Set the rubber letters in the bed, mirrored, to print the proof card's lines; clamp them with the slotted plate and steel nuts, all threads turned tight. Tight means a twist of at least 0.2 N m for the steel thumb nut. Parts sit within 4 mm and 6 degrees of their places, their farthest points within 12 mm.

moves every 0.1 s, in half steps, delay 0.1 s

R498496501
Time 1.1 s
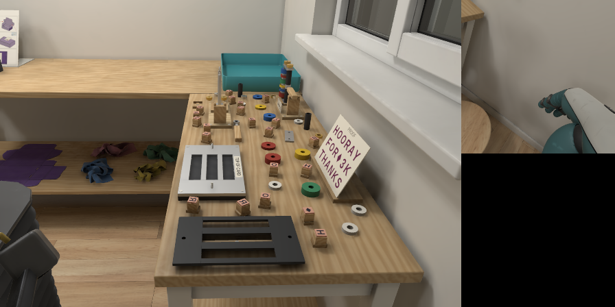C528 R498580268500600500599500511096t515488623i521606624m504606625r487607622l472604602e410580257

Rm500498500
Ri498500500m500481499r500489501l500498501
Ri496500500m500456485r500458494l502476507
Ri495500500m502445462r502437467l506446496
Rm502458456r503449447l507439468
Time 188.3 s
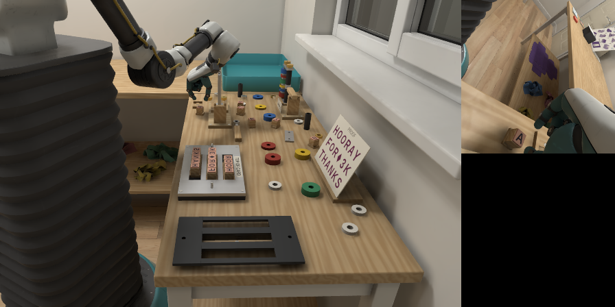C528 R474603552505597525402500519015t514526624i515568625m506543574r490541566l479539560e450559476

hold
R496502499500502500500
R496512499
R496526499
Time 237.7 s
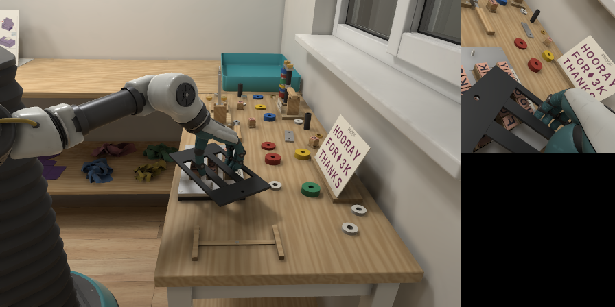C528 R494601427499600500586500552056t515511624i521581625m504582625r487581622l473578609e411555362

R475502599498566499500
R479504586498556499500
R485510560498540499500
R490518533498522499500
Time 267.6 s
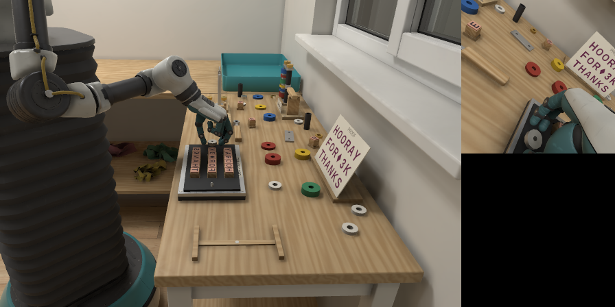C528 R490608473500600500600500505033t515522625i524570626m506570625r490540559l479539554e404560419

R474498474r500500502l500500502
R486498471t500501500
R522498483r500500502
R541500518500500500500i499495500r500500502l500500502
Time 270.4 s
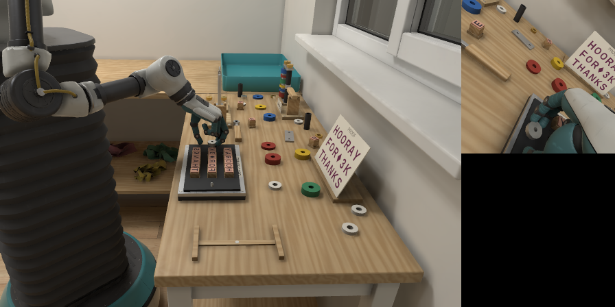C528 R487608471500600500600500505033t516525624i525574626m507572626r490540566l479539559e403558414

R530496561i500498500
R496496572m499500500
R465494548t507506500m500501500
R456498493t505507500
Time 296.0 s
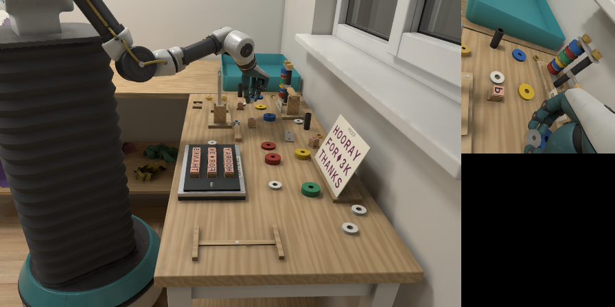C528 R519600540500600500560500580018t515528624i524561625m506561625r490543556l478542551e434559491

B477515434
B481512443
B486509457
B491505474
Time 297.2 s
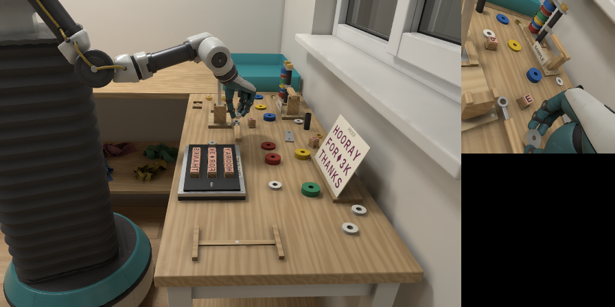C528 R508600507500600500575500566018t515528624i524561625m506561625r490543556l478542551e413559476

hold
hold
R493496481500498500500
R488496457500494500500
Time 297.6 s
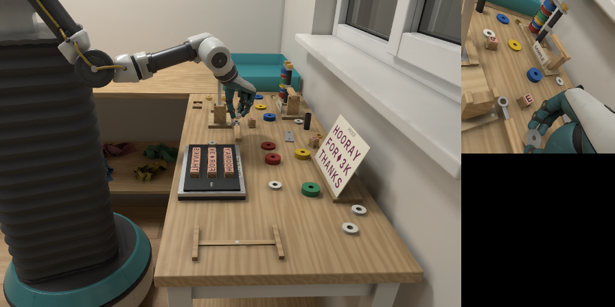C528 R508600507500600500575500566018t515528624i524561625m506561625r490543556l478542551e413559476

R481498422500490500500
R478498396500488500500
R475498378500486500500
R474498374500484500500
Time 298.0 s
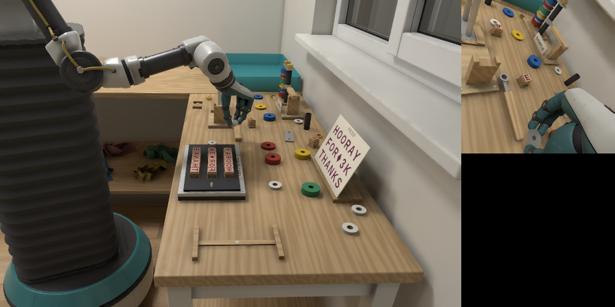C528 R505600490500600500570500571018t515528624i524561625m506561625r490543556l478542551e411558462

R473498371500482500500
R472498373500484500500
R472498373500484500500
R473498371500484500500
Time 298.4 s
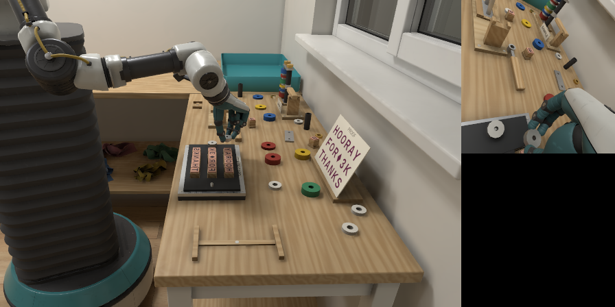C528 R500601463501600500561500579018t515528624i524561625m506561625r490543556l478542551e408549436

R475498372500484500500
R475498372501484502500
R475500380501484502500i499497499m500494497
R476502389500486500500
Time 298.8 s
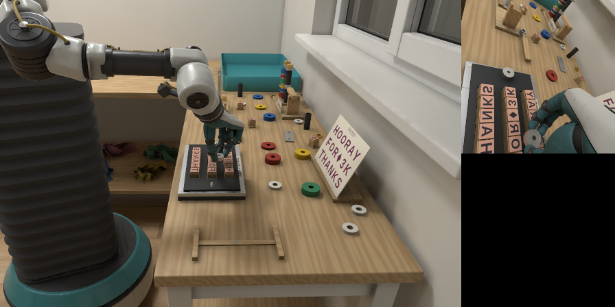C528 R495601437500600500552500586018t515528624i524561625m506561625r490543556l478542551e407535420

R481508422500490500500
R488512455500494500500
R492508483
R497500497
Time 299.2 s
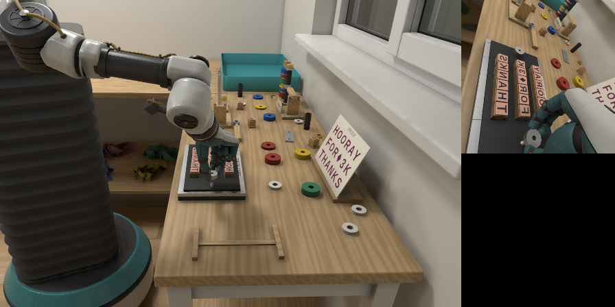C528 R492604421500600500546499589018t515528624i524561625m507561625r490543556l478542551e410530419

hold
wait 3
R497496503
hold
R497496503
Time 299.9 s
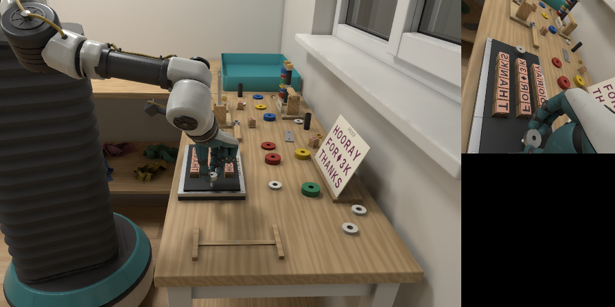C528 R492604421500600500546500589018t515528624i524561625m507561625r490543556l478542551e411530419

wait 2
R497498503
R496502505
R498506506
R499506504
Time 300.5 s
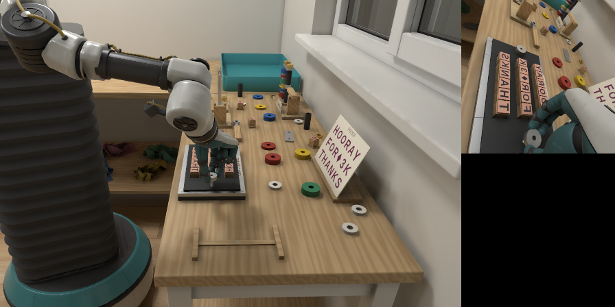C528 R492605422500600500546500589018t515528624i524561625m507561625r490543556l478542551e411531419

R498504501
R498502501
R498502501
R497502503
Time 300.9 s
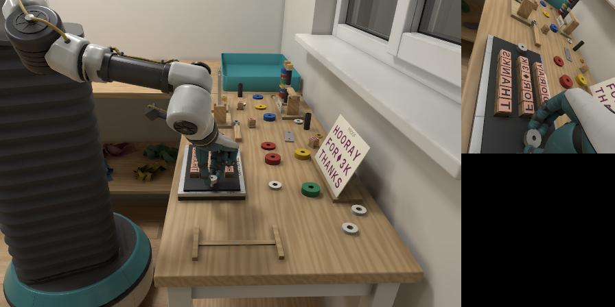C528 R492607422500600500546500589018t515528624i524561625m507561625r490543556l478542551e411532421

R497504503
R497502503
R498502501
R497496503t501511497m499494498
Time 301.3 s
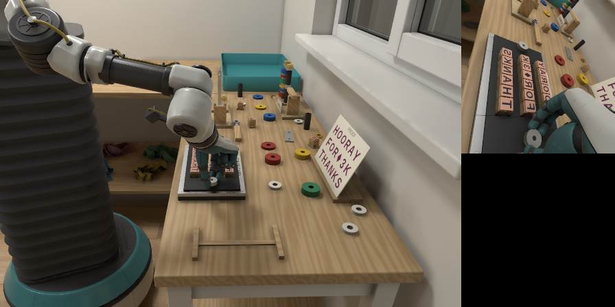C528 R492608422500600500546500589018t515528624i524561625m507561625r490543556l478542551e412533422

hold
hold
hold
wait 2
R498496499498528499500
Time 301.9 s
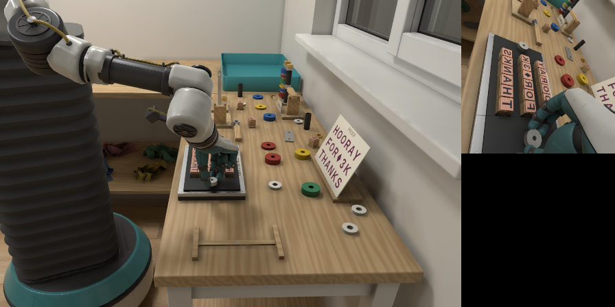C528 R492608422500600500546500589018t515528624i524561625m506561625r490543556l478542551e412533422

R498496499498556499500
R496496501500570500500
R498496501500568500500t501511497
R497496503500564500500t502513497i500495499m500493497
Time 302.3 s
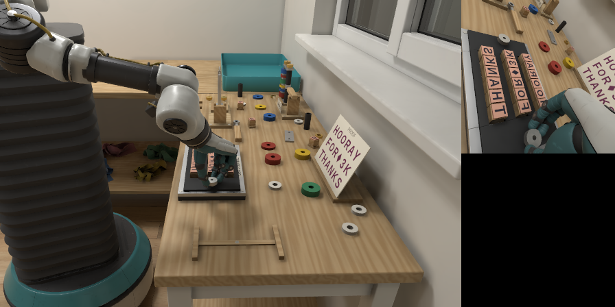C528 R492608422500600499571501571018t514528624i524561625m506561625r490543556l478542551e403530414

R497496503500558500500m500492497
R497496503500556500500
R497496503498556499500m500491496
R499496504499558498500t504512496i498495498
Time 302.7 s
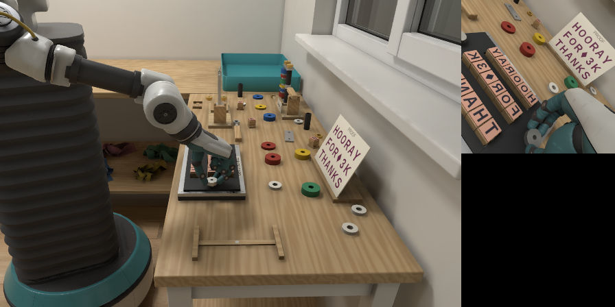C528 R492608422499600500593501536017t513529624i525561625m506562625r490543556l478542551e395529410

R499496504499548498500
R499496504501526498500
hold
R499496504500502500500
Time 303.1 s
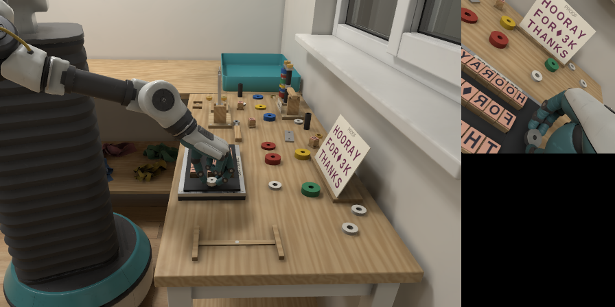C528 R492608422500600500600500506017t513529624i524561625m506562625r490543556l478542551e391534412

hold
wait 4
Rt505513497
Rt505511498m500492497
Rt502505499i500498500m500496499
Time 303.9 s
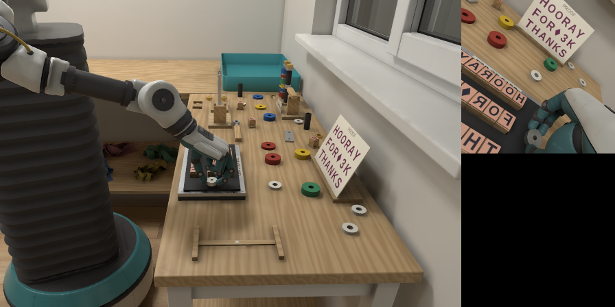C528 R492608422501600500600499505017t514529624i524561625m506562625r490543556l478542551e391534412

Rt500499500i500501500m500501500
Rt500498500i500503500m500503500
Rt500496500i500505500m500504500
hold
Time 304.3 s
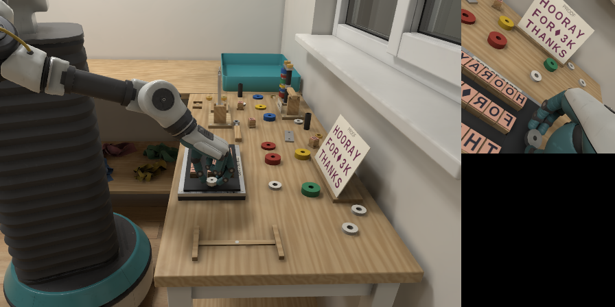C528 R492608422501600500600499505021t514527624i524562625m505564625r490543556l478542551e391534412

Rt500498500
Ri500503500m500503500r500500503l500500502
R498498499t501500500i500503500r500499504l500499503
R487498486m501502500r500496505l501498506
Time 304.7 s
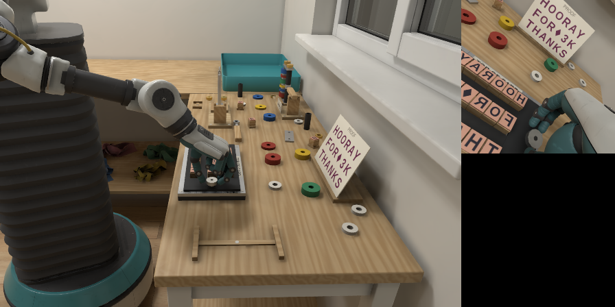C528 R492608422500600500600500505027t514524624i524567625m506567625r490543557l478542551e391534412

R474498469498500501500r500498505l500499504
R492496471r500500504
R527496487r500501503l500500502
R540498526i498494499r500500502
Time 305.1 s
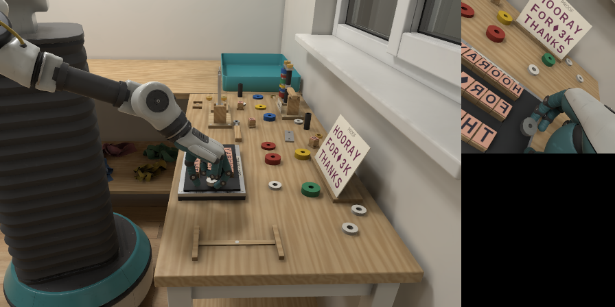C528 R490608417500600499600500505032t514524624i525574626m506569625r490540563l478540557e391530409

R528496569i499498500
R492496564i499500500r500499501
R460494538t506506500i500501500r500500501l500499501
R453498482t504505500r500500501
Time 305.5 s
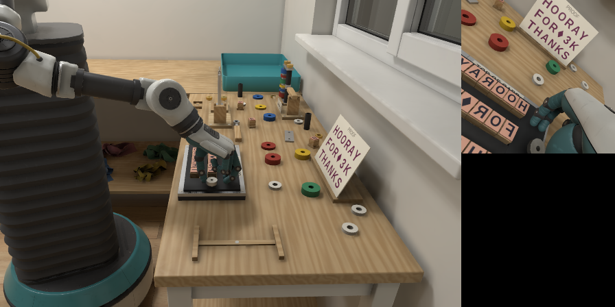C528 R494608426500600499600500505033t512520624i523568625m506569625r490540565l478540558e392538416

R472498440t501501500
R507498433l501500501
R538500463499502502500
R542498521i499493499
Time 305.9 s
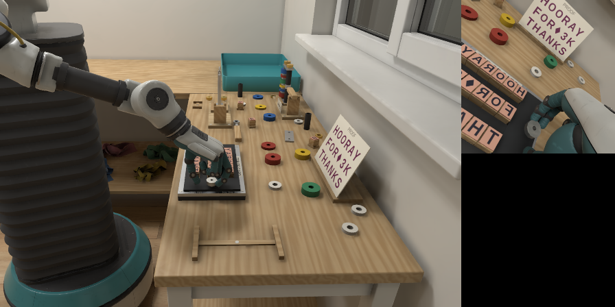C528 R490608418500600499600500505033t515525624i524575626m507571626r490540566l478539559e390530410

R526494568i500498500
R489494566
R460494538i500501500
R455498483t503504500
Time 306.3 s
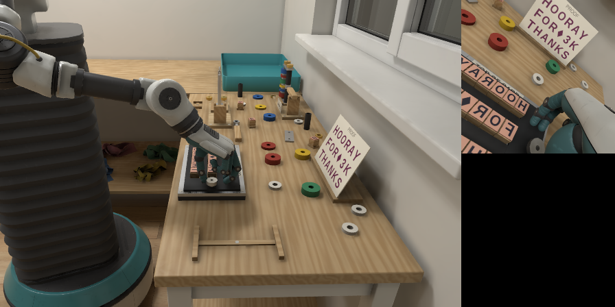C528 R494608425500600499600500505033t513521624i524569625m507569626r490540566l479539560e392538416

R472498438t501501500
R508498436
R538500463m499492498
R542498521i499493499m499498499
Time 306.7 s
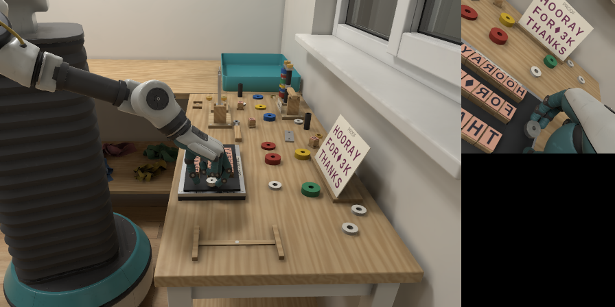C528 R490608418500600499600500505034t515524624i525575626m507571626r490540566l479539560e390530410

R524494567i500498500
R489494566m500501500
R462494539
R455498483t502504500
